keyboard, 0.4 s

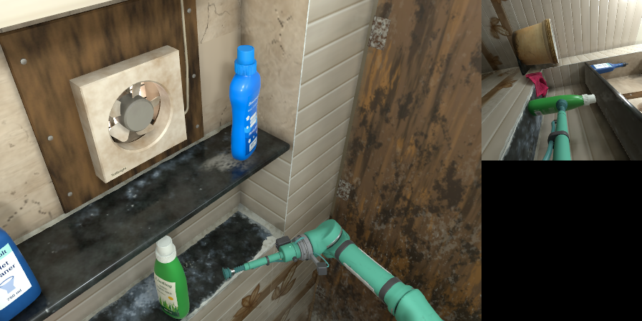R -36 858 620, -93 3 -36, -3 -100 0, 40. Camera 1009, 0 62 78, 100 -1 0

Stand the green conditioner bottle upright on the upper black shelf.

> a34 f47 s12 q7 j1
